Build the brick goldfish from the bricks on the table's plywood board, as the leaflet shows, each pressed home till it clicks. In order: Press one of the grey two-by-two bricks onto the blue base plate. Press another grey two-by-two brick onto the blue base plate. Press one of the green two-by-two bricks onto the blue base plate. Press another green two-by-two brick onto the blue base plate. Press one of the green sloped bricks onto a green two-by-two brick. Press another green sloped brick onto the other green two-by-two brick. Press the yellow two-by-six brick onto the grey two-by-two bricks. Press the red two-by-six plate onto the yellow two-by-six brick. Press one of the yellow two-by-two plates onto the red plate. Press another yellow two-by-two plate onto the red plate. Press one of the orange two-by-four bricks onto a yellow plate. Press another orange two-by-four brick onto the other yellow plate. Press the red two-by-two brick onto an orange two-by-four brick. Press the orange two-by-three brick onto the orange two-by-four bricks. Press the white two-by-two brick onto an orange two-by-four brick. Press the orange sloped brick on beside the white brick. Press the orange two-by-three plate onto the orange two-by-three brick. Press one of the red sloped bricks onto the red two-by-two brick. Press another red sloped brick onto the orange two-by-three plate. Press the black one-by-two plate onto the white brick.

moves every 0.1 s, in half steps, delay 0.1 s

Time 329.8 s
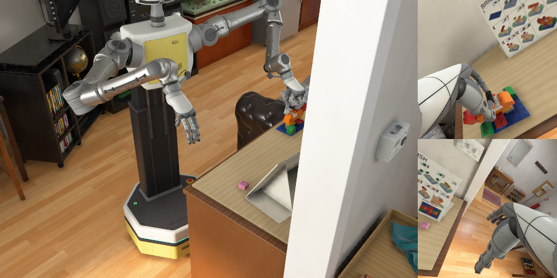C534 R481705570500600500554500416104t509490633i525612635m507613635r489613631e383680590 L603759704500600500428500569013t516470622i518430624m507452568r489454560e577661797

hold
hold
L497498501
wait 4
L496498500
hold
hold
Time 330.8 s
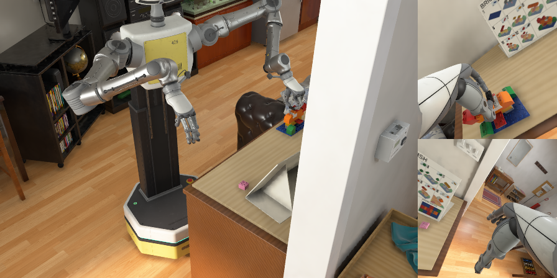C534 R481705570500600500554500416104t509490633i525612635m507613635r489613631e383680590 L602759704500600500428500569013t516470622i518430624m507452568r489454560e577662797

hold
L495508502496500505500
L494516504494498508500
L496520503
L497520501
L497514501
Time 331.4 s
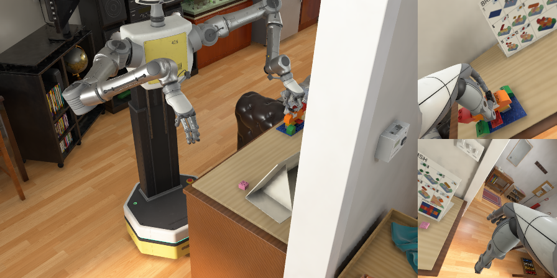C534 R481705570500600500554500416104t509490633i525612635m507613635r489613631e383680590 L602762704497600497427499569013t516470622i518430624m507452568r489454560e577664798

L496508503
L498504504
L500500504
hold
L497500501
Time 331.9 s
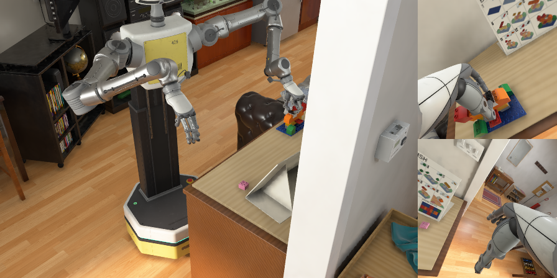C534 R481705570500600500554500416104t509490633i525612635m507613635r489613631e383680590 L602765704497600497427500569013t516470622i518430624m507452568r489454560e578666798

hold
L497502501
L497504501
L497508501t501492498i501506499
L496510500
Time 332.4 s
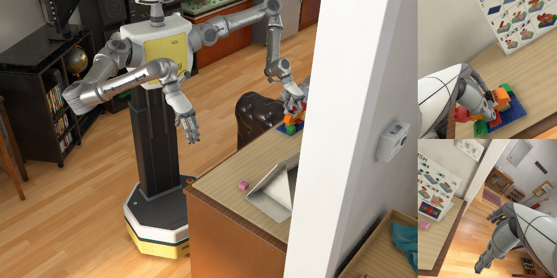C534 R481705570500600500554500416104t509490633i525612635m507613635r489613631e383680590 L602766704497600497427500569014t516471622i518430623m507452568r489454560e578666797

L496508500
L496506503
L497508501
hold
hold
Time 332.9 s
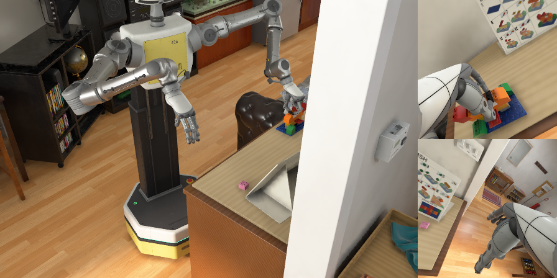C534 R480705570500600500554500416104t509490633i525612635m507613635r489613631e383680590 L602767704497600497427500569013t516470622i518430624m507452568r489454560e578668797

L497508501
hold
Lt501494499i501505499
L496502503t500498500i500502500
L496498503t500501500i500499500
L497496501
L496494503t500500499i500499500
L496492503t500501500
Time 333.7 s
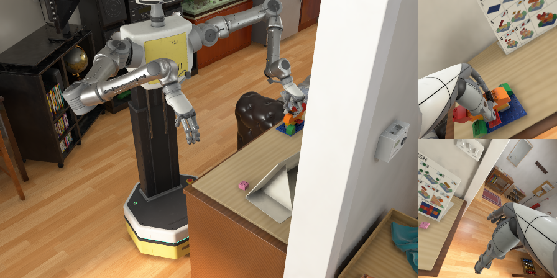C534 R481705570500600500554500416104t509490633i525612635m507613635r489613631e383680590 L602767704497600497427500569014t516471622i518429624m507452568r489454560e578667797

L497490501t500502500i500498500
L496486500t499507500i499494500m500500501r500501501
L495480502t499503500i499497500m500501504r500501504
L490472506t499505500i499496500m500501505r500501504
L483466516t499506500i499494500m500500506r500501506
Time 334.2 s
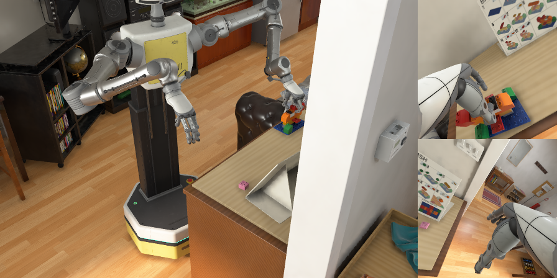C534 R481705570500600500554500416104t509490633i525612635m507613635r489613631e383680590 L602763705497600497427500569021t515476622i517425624m507453571r489455563e577665798

L463472536t498508503i499491502m500500506r500501505
L445476556i499492503m500500506r500501505
L436470574r500501504
L440456580m500500502e444396507
L463430564m500500501e432396508
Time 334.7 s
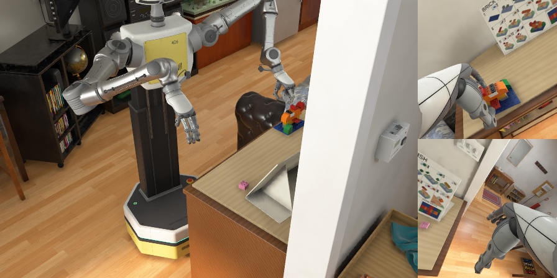C534 R481705571500600500554500416104t509490633i525612635m507613635r489613631e383680590 L590755718498600497427500569034t514484625i516414627m507453579r489456571e570646799

L488408534e426400503
L501406485e447416477
L503416442e473432450
L500436429e491448438
L497456437e498464444
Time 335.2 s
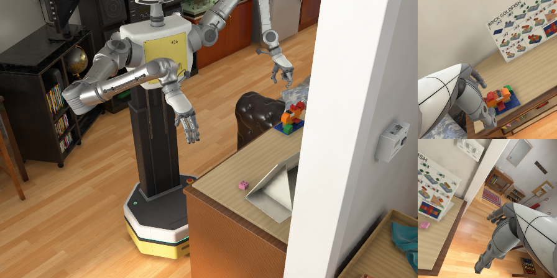C534 R481704571500600500554500416104t509490633i525612635m507613635r489613631e383680590 L588733716497600497427499569034t514484625i516414627m507453580r489457571e555621795

L494472455e501480461
L494482475e502490477
L495490491e504498491
Le504502497
hold
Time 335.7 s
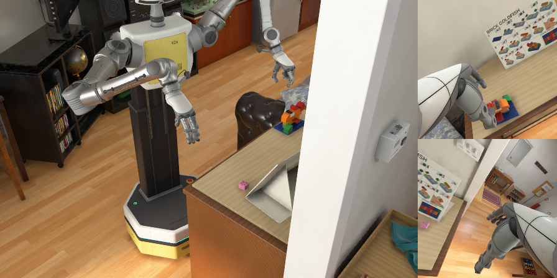C534 R481704570500600500554500416104t509490633i525612635m507613635r489613631e383680590 L587728707497600497427499569034t514484625i516414627m507453580r489457571e554615786

hold
hold
hold
hold
hold
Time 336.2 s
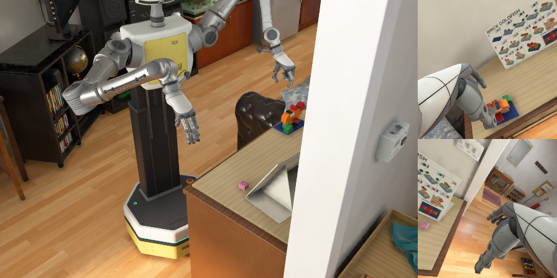C534 R481705570500600500554500416104t509490633i525612635m507613635r489613631e383680590 L587728707497600497427500569034t514484625i516414627m507453580r489457571e554615786

hold
hold
hold
hold
hold
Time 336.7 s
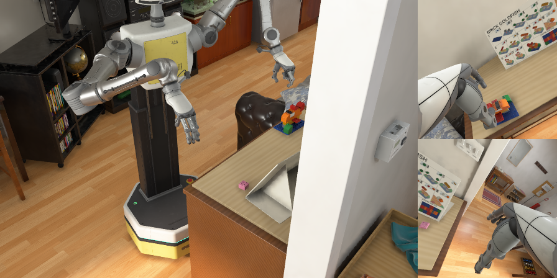C534 R481705570500600500554500416104t509490633i525612635m507613635r489613631e383680590 L587728707497600497427500569034t514484625i516414627m507453580r489457571e554615786

done
